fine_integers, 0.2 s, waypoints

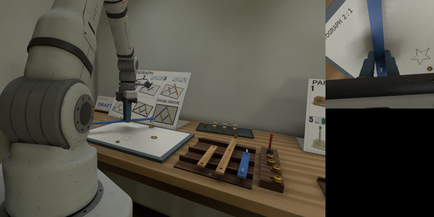R 411 310 840, 0 -1 -100, -26 -97 1, 19. Camera -25 -360 1038, 68 71 -18, 73 -68 5
41143,30987,84037,31058,-4134,-42,1900

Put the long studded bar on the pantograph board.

41121,31026,83998,31113,-4179,-75,0
